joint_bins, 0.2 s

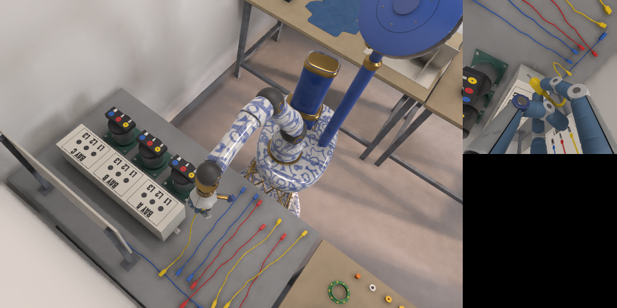R joints 45 26 34 78 -15 73 0, 544 -184 289, 11 -3 -99, 98 -17 11, 19, tips 0 28 101, 12 2 145, -13 3 145. Torso joints 511. Base. Camera 934 -1 1488, -47 -13 -87, -41 91 8

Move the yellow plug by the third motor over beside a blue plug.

129 128 125 148 128 128 129 9 128 128 128 128 128 128 128 128 128 128 128 128 128
